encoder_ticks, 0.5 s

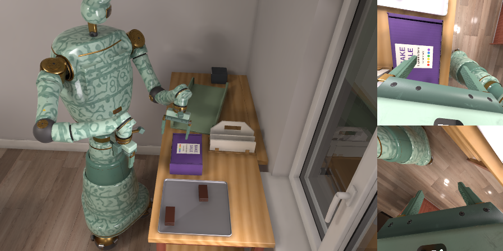R joints 68 45 -71 101 123 -123 5, 429 -233 173, -15 1 -99, 99 1 -15, 85. L joints 35 -2 -18 94 92 -155 34, 473 68 151, 4 -29 -96, -89 -45 10, 109. Torso joints 437. Base. Camera 1253 -915 1129, -47 66 -59, 80 60 4
2827,2563,1242,3195,3453,644,2107,85,2450,2022,1838,3119,3091,287,2435,109,437,0,0,2048

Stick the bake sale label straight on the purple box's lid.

2828,2562,1242,3194,3453,643,2108,85,2749,2202,1375,3178,3446,330,2946,110,436,0,0,2048
